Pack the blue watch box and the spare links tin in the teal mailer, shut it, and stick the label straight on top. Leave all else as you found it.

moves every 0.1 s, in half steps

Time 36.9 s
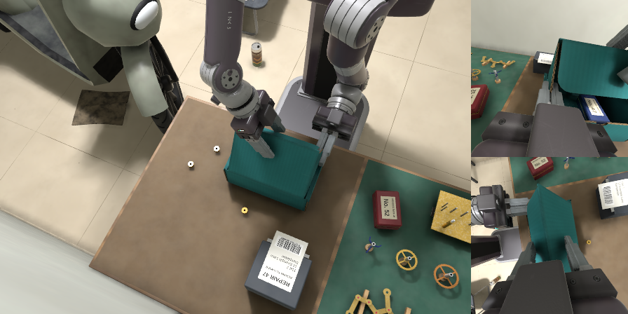C565 R506690346541589480459498409059e495589403 L532702337457515411410502544006e545628377

R495508491
R499502496499500501500
R501498501503500500500
R504494507504500499500 L501498501500500500513
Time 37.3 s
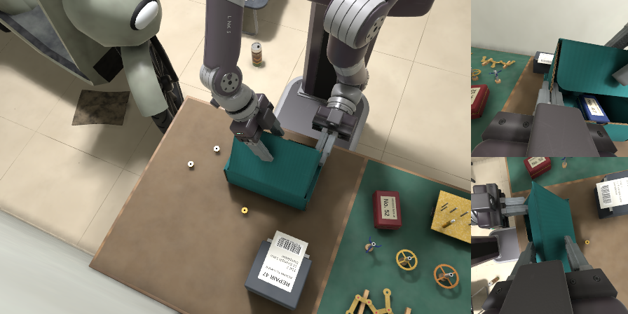C565 R505691345540589480459498409059e495590402 L532702337457515411410502544006e545628377

R505492509503500497500
R505494509503500497500
R504496507
L501498504
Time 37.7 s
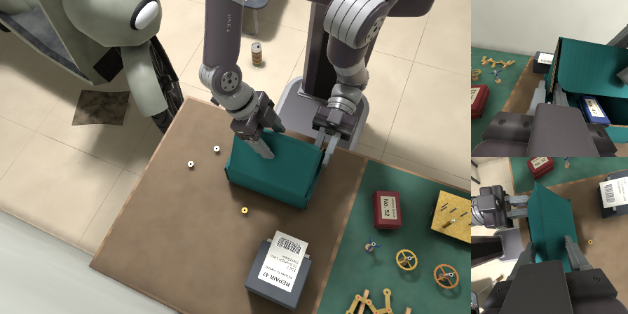C565 R506690346542589482459501409060e495589403 L532702337457515411410502544019e545628377

L504498507
L507498513
R500500503499500501500 L514496533
R500502503496500504494 L525494551
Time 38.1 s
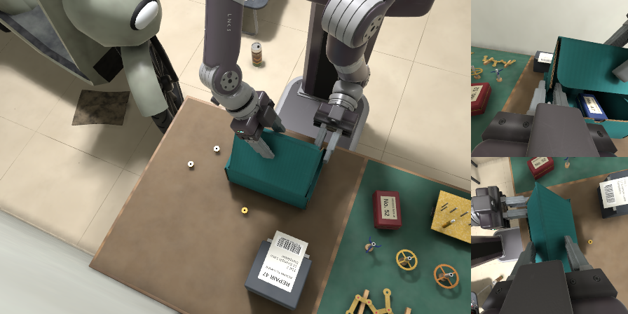C565 R506690346541589481459500409059e495589403 L534702341456515411410502544019e544629379

R501504501488500505500 L538492552
R501506501483500508490 L545490543
R503510503477500510500e503494503 L556486516497502497500e549504476
R505514506471500513497e508486506 L560480488495506494500e598484453
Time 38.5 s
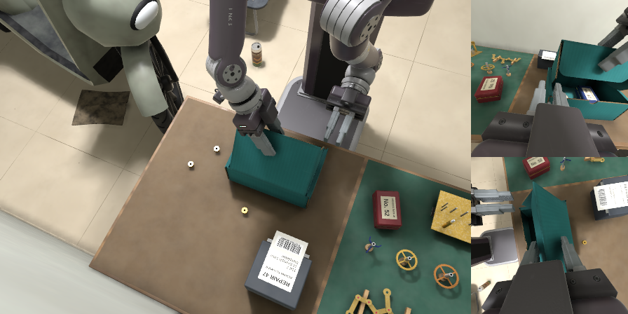C565 R506691346537588470459486410046e497586404 L543700350456515412411504545019e547631380

R505520509468500516500e510492505 L544472471488516484500e621468440
R507524513468500516500e503500503 L521466461481526474500e623454441
R505526514468500516500e504504499 L502466452477530467500e615444456
R504528516468500516500e507510493 L488470443473534462533e596442466
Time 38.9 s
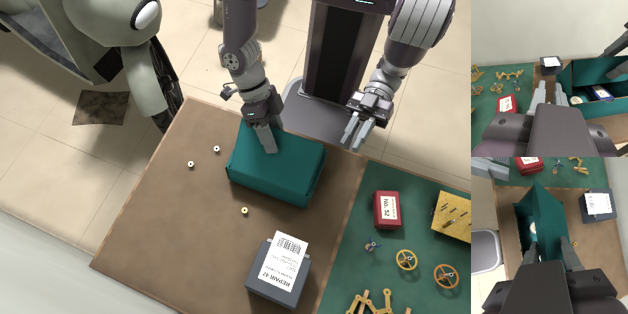C565 R508695348528581449462460417044e498586405 L549694341445514418422525557019e572622369

R501528516470502517500 L476482430472536461500
R499528514474502513500 L468494418475536461500
R501522513486502508500 L461508416475536461500
R501516510501500501508 L458518419475536461500
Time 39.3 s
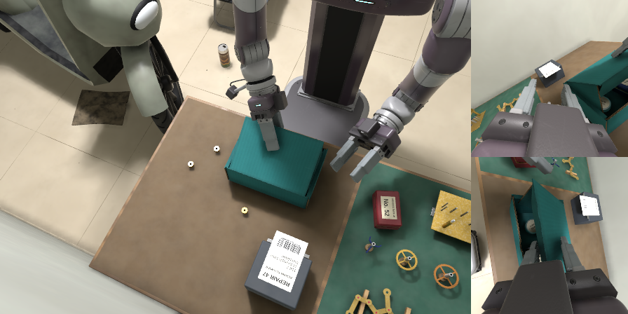C565 R508701350520572434466441426044e500592402 L543692324429517432451558565052e584615363

R504508510517500492500 L459520429476534459500
R505500509529500484505 L461520438475534458500
R505500509538500482500 L461520446473534459500
R505500509539500483504 L462520450475532461500
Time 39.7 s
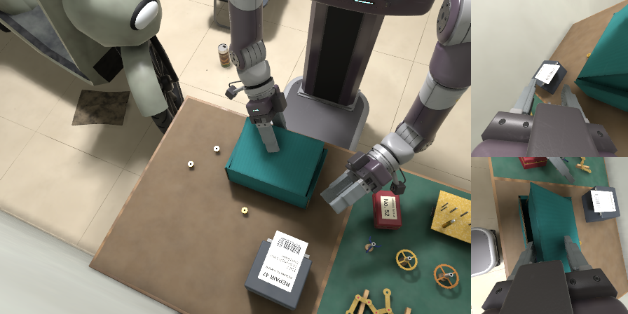C565 R509702352527581449462460416058e499589403 L534697309420528447489580559052e585616360

R504502507536500483500 L461520455477530464500
R504504507533500483497 L461518460481526468500
R502508509533500483500 L468512475488516478500
R502512509533500486500 L479506486493508490500
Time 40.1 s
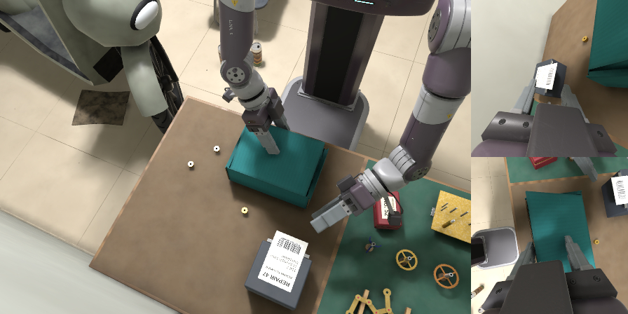C565 R510702353537588470459487410061e496590401 L527702301419540458518586547052e582618358

R502514509532500487500 L489502494496502496500
R503514506527500488500 L494500500
R501512504520500489500
R501512504516500491500
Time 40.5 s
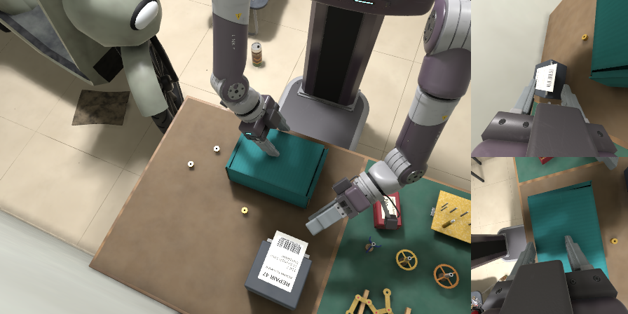C565 R510704354544589487459507409060e495596399 L525702300419541458520587546052e581619358

R501512504512500495503
R501508504506500497500
R501496504
R499486501
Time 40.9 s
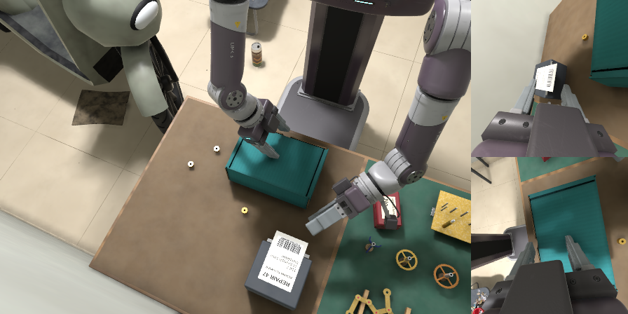C565 R510706354546588492459513410063e494598398 L525702300419541458520587546052e581619358

R485474495500500500500
R468466489497500503460
R446470479493500504460
R427478474490500504460
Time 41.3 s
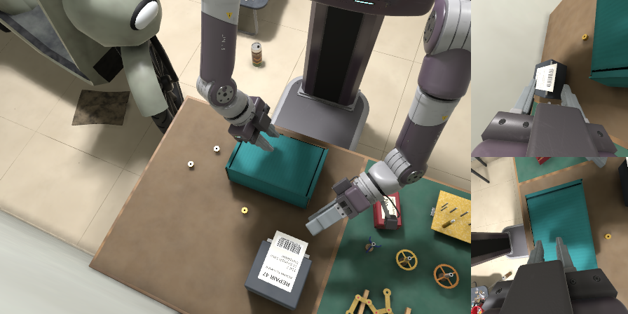C565 R503700351545589489459510409023e491596400 L525702300419541458520587546052e581619358

R419484471488500505477
R421484470488500505500
R437486476490500504500
R457490486493500504500
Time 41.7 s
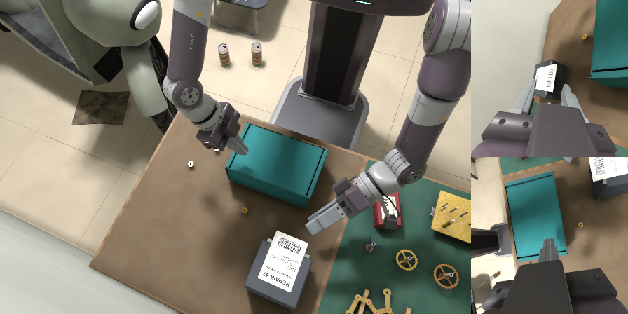C565 R486696345542589482459501409000e483599401 L525702300419541458520587546052e581619358

R478494493
hold
L501498501
hold
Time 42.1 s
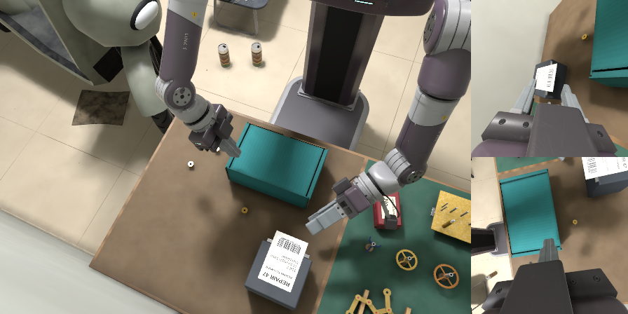C565 R483696344541589481459500409000e482599402 L525702300419541458520587546052e581619358

L500498500500502500500
L494500497500504500500
L490500493500506500500
L481504485500506500500
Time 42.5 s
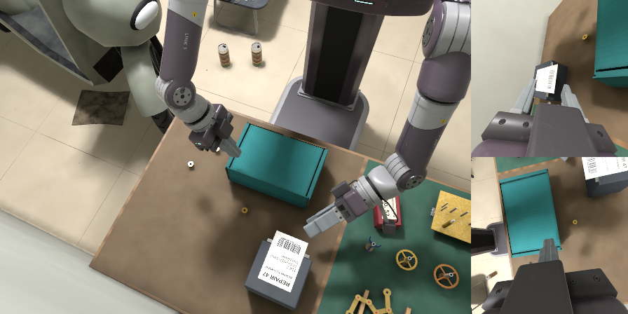C565 R483696344541589481459500409000e482599402 L523703298418541461522587545052e581621357

L472508482500506500500
L468510483
L469512487
L478510493
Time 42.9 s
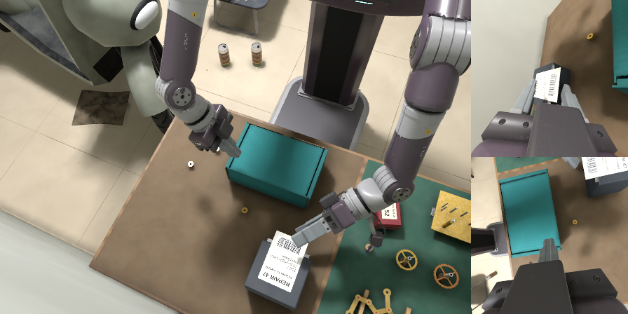C565 R483696344541589481459500409000e482599402 L517706294417541463523586545052e578627357

L489504500
L496500501
hold
hold
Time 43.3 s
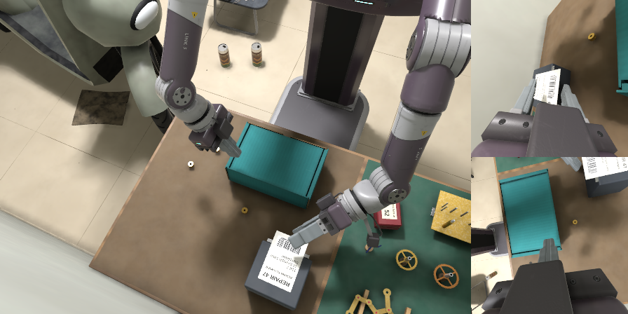C565 R483696344541589481459500409000e482599402 L516706293417541462522587545052e577629357

L501496501500500500460
L501496501500500500460
L500498503500500500466
L500498503
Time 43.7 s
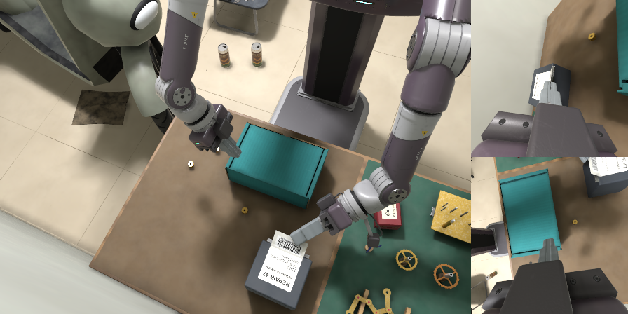C565 R483696344541589481459500409000e482599402 L516706293417541462522586545000e577629357

hold
hold
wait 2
L500494503
L500482503
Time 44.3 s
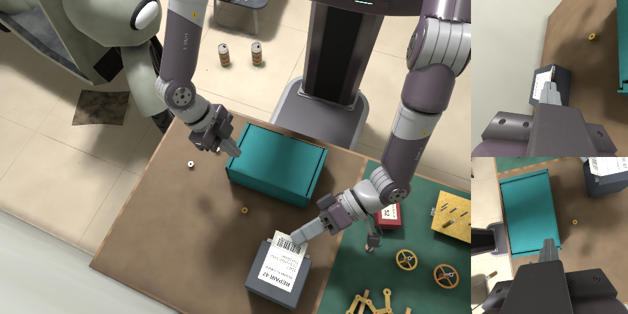C565 R483696344541589481459500409000e482599402 L516705293417541462522586545000e577628357

L500468503
L501458507
L501450516
L500456533497500500500
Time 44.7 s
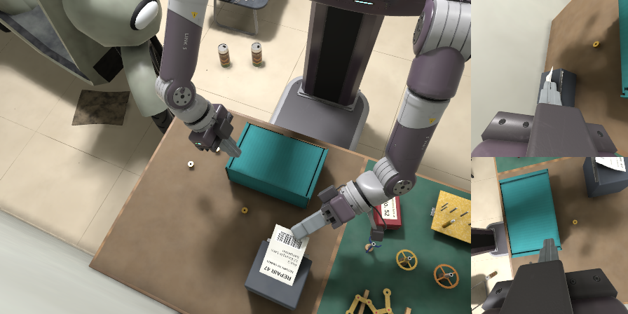C565 R483696344541589481459500409000e482599402 L516696296417541462522587545000e577619358

L499466552496500501500
L498476575494500503500
L501484592493498504500
L499486602493498504500
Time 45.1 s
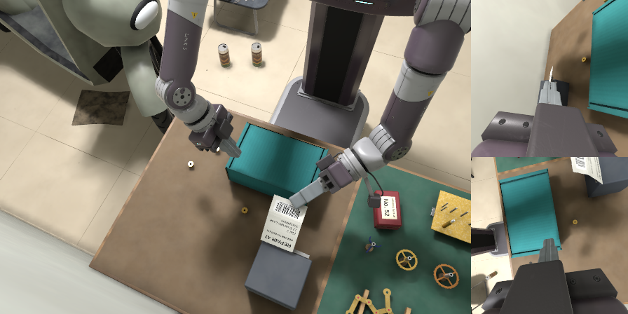C565 R483696344541589481459500409000e482599402 L516692313417538459520589541000e575609363

L499486605493500504500
L497484603491500505500
L497482603491498505500
L496484605493498504500
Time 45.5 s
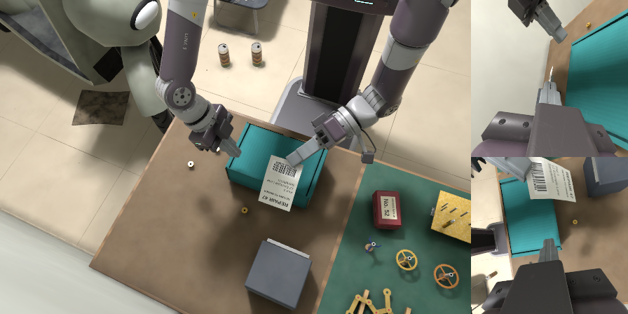C565 R483696344541589481459500409000e482600402 L515688335417533455517592536000e570603372

L496486602493500504500
L497490582493500504500
L496494555494500505500
L499496528
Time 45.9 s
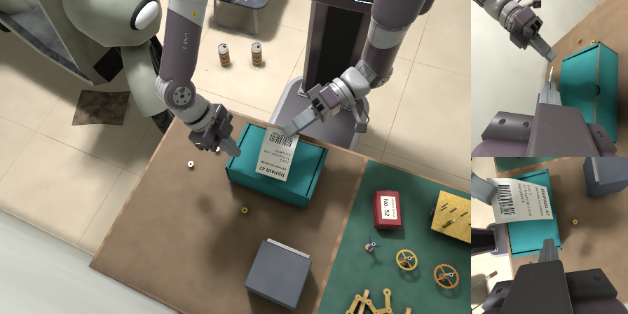C565 R483696344541589481459500409000e482600402 L514687351416529453514594532000e564602379

L501498510499500501500
hold
hold
R516500496 L501508504500502500500
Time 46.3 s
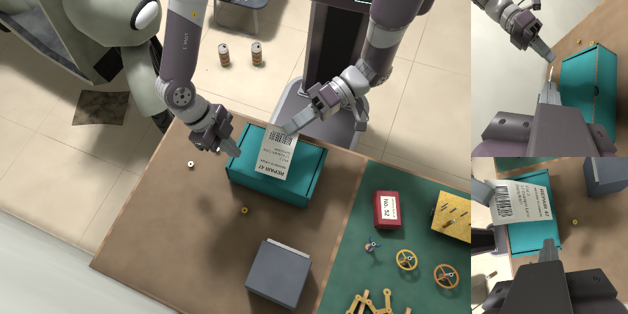C565 R483696343541589481459500409000e482600402 L514687351416528453514594531000e563602380

R536504489 L501520507
R556508481 L501532510500502500500
R570510476500498500500 L501538510499502501500
R570516476 L504540510499502501500
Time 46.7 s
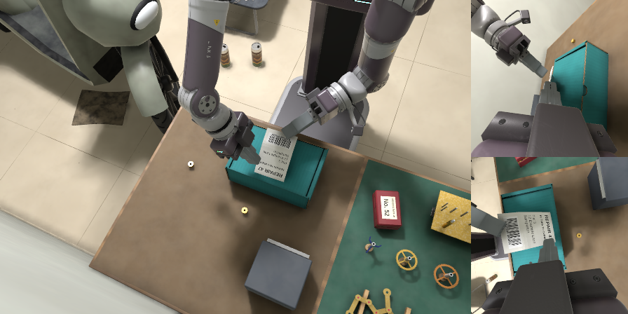C565 R496698338541589482460500409000e489601398 L514695353415528454514594531000e562609378

R563520480 L505536512
R549524485499500499500 L504528510
R534526487 L504520507
R519526494 L501512504
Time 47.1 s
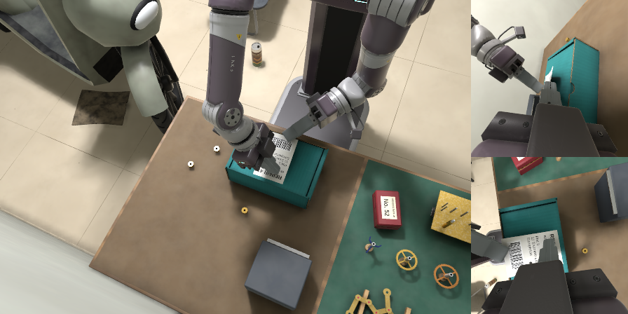C565 R506704335542589482460500408000e495606395 L514701354415527455514594531000e561616377

R507524499
R503516500
R501510501500500500500
hold
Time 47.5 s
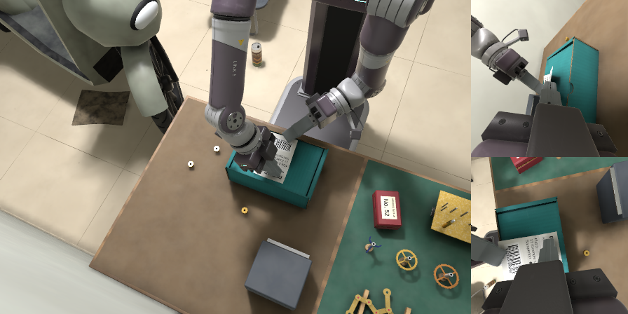C565 R506707334542589481460500408000e495609394 L514701354415527454514594531000e561617377

hold
hold
L500498500500500500500
hold
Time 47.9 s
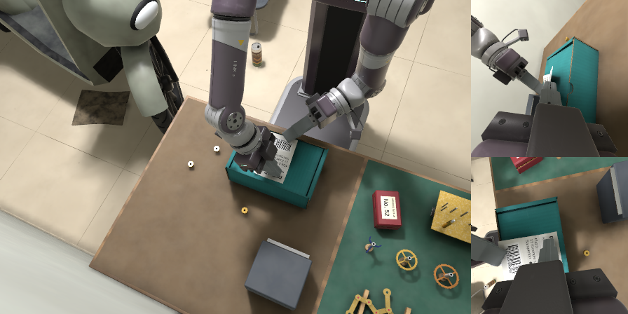C565 R506707334542589481460500408000e495609394 L514701354415527454514594531000e561617377

hold
hold
L500500500500500500512
hold
hold
